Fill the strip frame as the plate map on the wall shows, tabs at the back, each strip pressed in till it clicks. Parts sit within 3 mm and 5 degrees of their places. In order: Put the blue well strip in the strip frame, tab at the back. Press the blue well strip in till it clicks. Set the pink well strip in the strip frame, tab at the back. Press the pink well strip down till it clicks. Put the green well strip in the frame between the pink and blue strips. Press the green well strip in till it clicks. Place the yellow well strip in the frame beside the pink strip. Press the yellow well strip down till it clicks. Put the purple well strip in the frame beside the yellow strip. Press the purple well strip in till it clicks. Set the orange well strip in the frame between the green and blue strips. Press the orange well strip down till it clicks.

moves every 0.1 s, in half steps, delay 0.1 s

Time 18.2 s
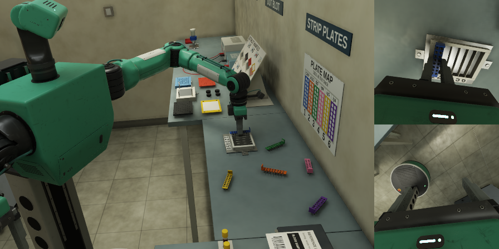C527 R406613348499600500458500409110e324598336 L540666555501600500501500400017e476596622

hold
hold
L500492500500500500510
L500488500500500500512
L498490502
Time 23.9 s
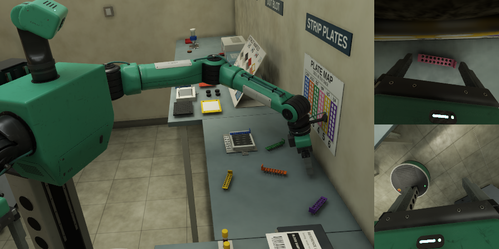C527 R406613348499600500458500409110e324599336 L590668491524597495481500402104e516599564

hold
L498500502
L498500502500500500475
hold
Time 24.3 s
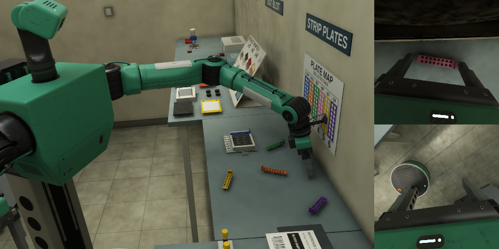C527 R406613348499600500458500409110e324599336 L590669491524597496481500402104e516599563

hold
hold
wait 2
L491478504500498500500
L482456511500490500500
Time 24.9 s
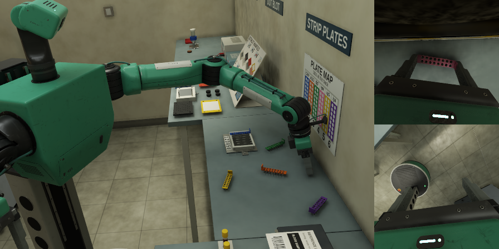C527 R406613348499600500458500409110e324599336 L590668491524597496481500402083e516598564

L466438528500474500500e494466531
L450436547500456500500e487460546
L436456565500436500500
L426480579500422500500
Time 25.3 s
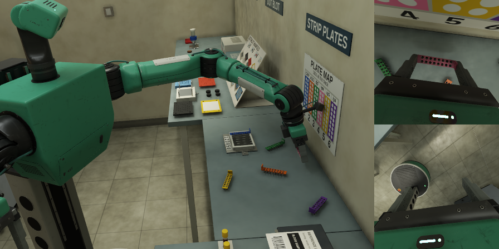C527 R406613348499600500458500409110e324599336 L581656499525597502507500400083e512591575

L421494582500418500500
L421498584500418500500e473492558
L419500584500416502500
L419498582500416502500
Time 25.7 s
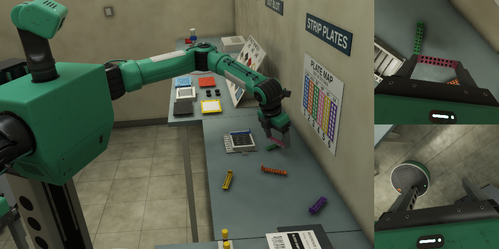C527 R406613348499600500458500409110e324599336 L564655517519597516564500423083e505590590

L421498582500416500500
L421502582500418500500
L429508572500430502500e461504552
L444514558500442502500e468504541
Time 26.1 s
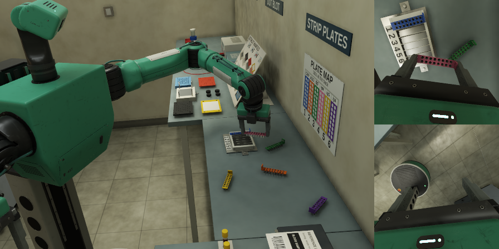C527 R406613348499600500458500409110e324599336 L549655532508597523595500468083e498592601

L462520539502460502500e479508526
L477522522502478502500e489506512
L490514510500490500500
hold
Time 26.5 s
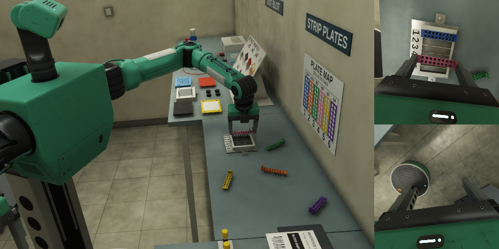C527 R406613348499600500458500409110e324598336 L541659541499597524600501500083e493593607

hold
hold
L498510500500502500500
L498524500
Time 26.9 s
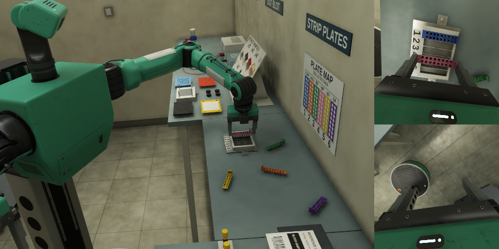C527 R406613348499600500458500409110e324598336 L540660542499597524600501501083e493593608

L498522500
L498514500
L498510500
L498508502
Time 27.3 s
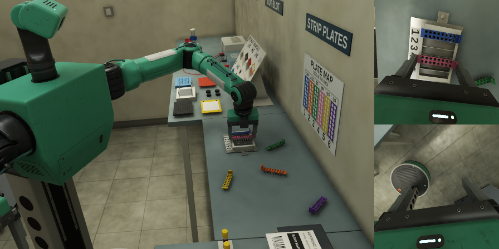C527 R406613348499600500458500409110e324598336 L540665541499597524600501500083e493594607

hold
L498500500
hold
hold
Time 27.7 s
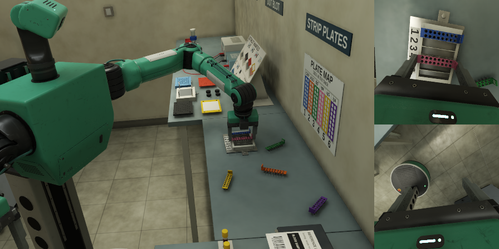C527 R406613348499600500458500409110e324598336 L540666541499597524600501501083e493595607

L498498500500502500513
hold
hold
hold
L500492502494500499500
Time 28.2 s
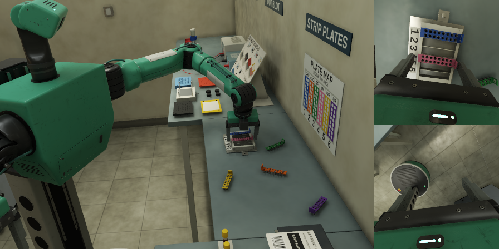C527 R406613348499600500458500409110e324598336 L540666541499597525600501500096e493595607

L500476502482500499500
L497472504472500499500
L497482504466500497500
L500492502472500499460
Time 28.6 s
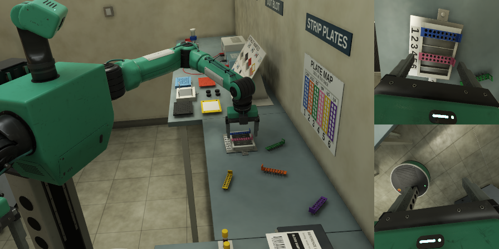C527 R406613348499600500458500409110e324598336 L540662541500599512600500500096e489594612

L500498500486500499460
L500500498496500499460
L498498500
hold
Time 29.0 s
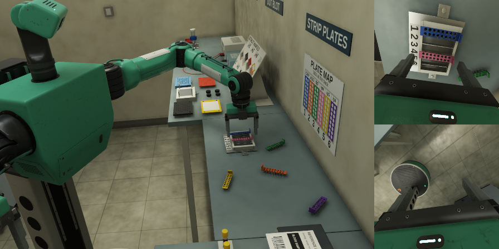C527 R406613348499600500458500409110e324598336 L540661541501600499600499500096e484595616

L498498502500500500460
L498500502500500500460
L498500502500500500460
L498498502500500500466
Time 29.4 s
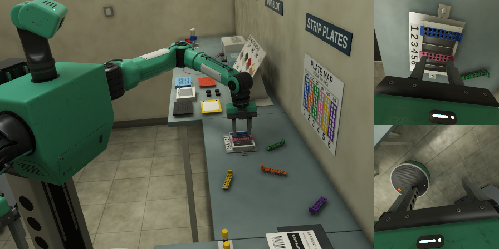C527 R406613348499600500458500409110e324598336 L540661541501600499600499500034e484595616

hold
hold
hold
L498506500
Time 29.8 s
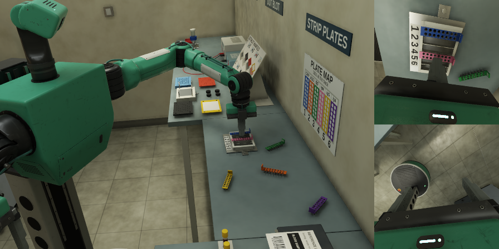C527 R406613348499600500458500409110e324598336 L540661541501600499600499500000e484595616

L498518500
L498526502
L500526502
L500522500
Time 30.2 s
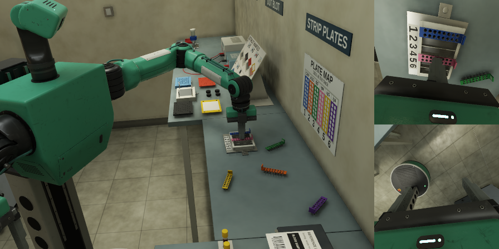C527 R406613348499600500458500409110e324598336 L540666541501600499600499500000e484595616

L498520500
L498522500
hold
hold
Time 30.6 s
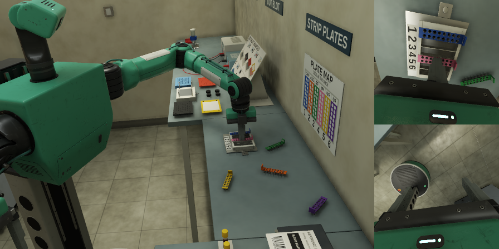C527 R406613348499600500458500409110e324598336 L540666541502600499600498500000e484596616

hold
hold
L504494499500506502500
L513466494500514502538
L533450486498534500500e521484484
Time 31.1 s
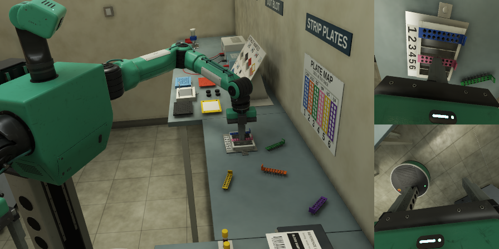C527 R406613348499600500458500409110e324598336 L541666541501600500600499498000e485596615

L547454480500556500500
L557472476500566500500
L564488474500570502500
L566498474502572500500
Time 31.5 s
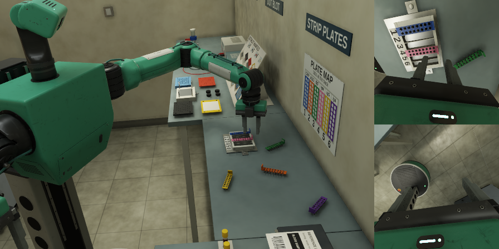C527 R406613348499600500458500409110e324598336 L551657537500600499592499461038e491594609

Re502498498 L562504475502570500500e543496447
L553510480500562500500
L544512482500550498500
L529518489500534498500
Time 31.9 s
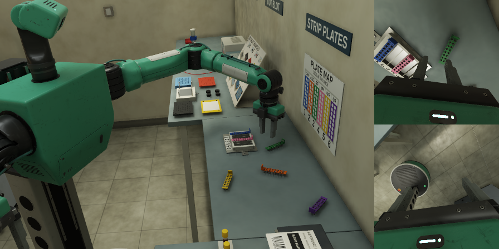C527 R406613348499600500458500409110e324598336 L565658531499600500561500421038e500593599

L517520495500520498500
L506512499500510500500
L500502500
hold
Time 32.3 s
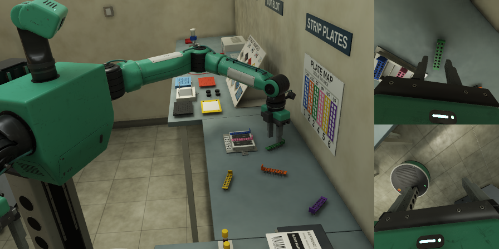C527 R406613348499600500458500409110e324598336 L570662529499600500545500411038e503595594

hold
hold
L500510500500498498500
L502522498500496498500
L501526496498496498500
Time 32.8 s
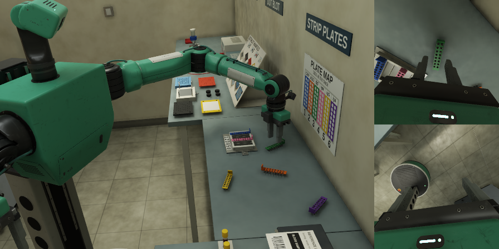C527 R406613348499600500458500409110e324598336 L570663529500600500546500411038e503595594

L500526498
L500518500500498500500
L498510502
hold
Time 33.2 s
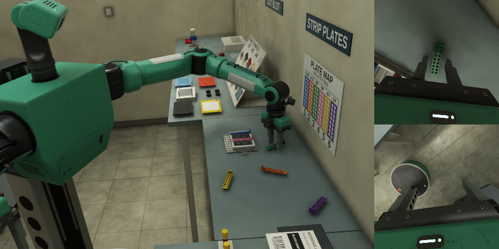C527 R406613348499600500458500409110e324598336 L570669529501600500548500412038e503598593

L498502502
L498500500500500500474
hold
hold
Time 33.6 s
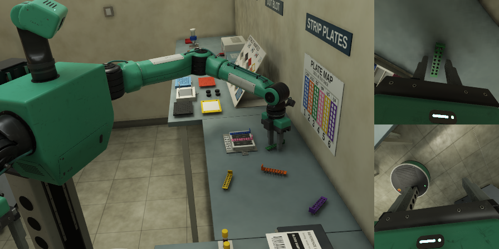C527 R406613348499600500458500409110e324598336 L570670529500600500548500412037e504598593

L500498502
hold
hold
hold
L495480503500502500500
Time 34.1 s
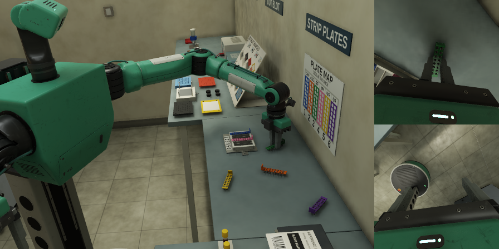C527 R406613348499600500458500409110e324598336 L570670529500600500548500412017e504598593

L491460506500504500500e497482507
L475444513500510500500e485476524
L459440523500518500500e475480536
L440450535498526500500e461488554
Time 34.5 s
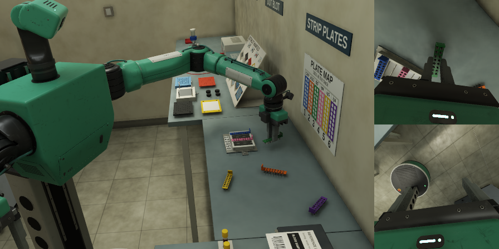C527 R406613348499600500458500409110e324598336 L567661531501600500542500409017e502595596

L427468543498532500500e452492560
L420486546500536502500
L420502546500536502500
L431512540500530502500
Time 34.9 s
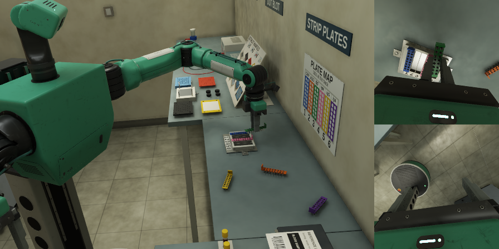C527 R406613348499600500458500409110e324598336 L549655541501600499515499401017e487593613

L445518530500524502500
L464520519500516500500
L479520512500508500500
L491512506
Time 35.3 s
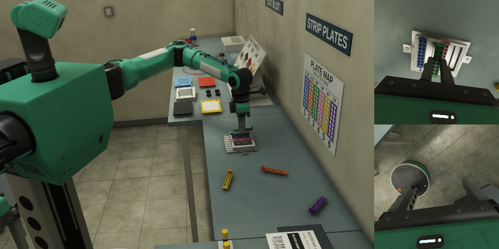C527 R406613348499600500458500409110e324598336 L541659546501600499503499400017e481594618

L496502501500502500500
hold
hold
hold
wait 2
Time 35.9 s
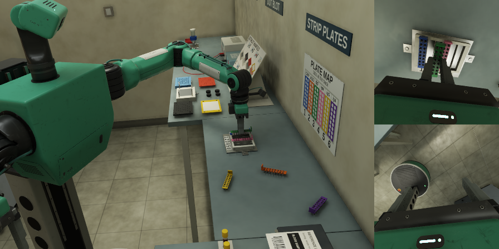C527 R406613348499600500458500409110e324598336 L540660546501600499501499400017e481595619

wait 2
L498514498
L498526498
L500522500
L500512502
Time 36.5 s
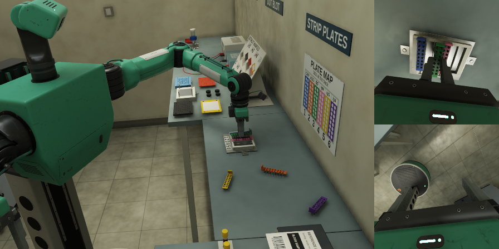C527 R406613348499600500458500409110e324598336 L540664546500600499501499400017e481595619

L498508502
L498508500
L498504500
L498502500500500500500
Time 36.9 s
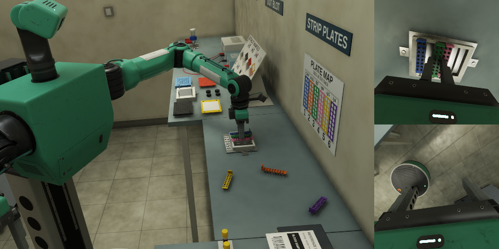C527 R406613348499600500458500409110e324598336 L540666546501600499501499400017e481596618

hold
hold
L498494500500500500510
L498492500500500500512
hold
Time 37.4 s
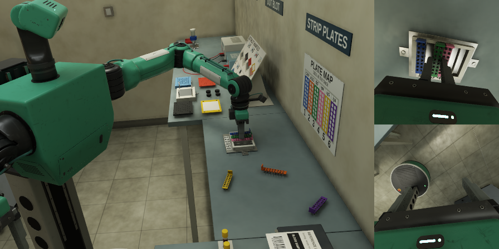C527 R406613348499600500458500409110e324598336 L540666546500600499501499400027e482596618

L498496502
L498498502500500500472
hold
hold
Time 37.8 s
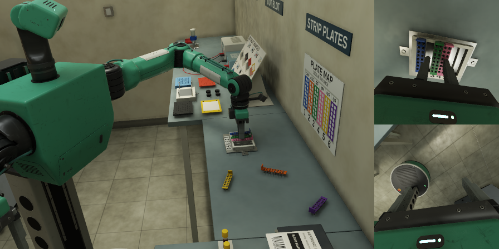C527 R406613348499600500458500409110e324598336 L540665546500600499501499400027e482595618

hold
hold
L500506500
L500514500
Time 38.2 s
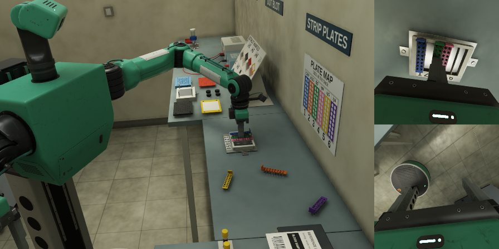C527 R406613348499600500458500409110e324598336 L540665546500600500501500400000e482596618

L498518502
L498524502
L498526502
hold
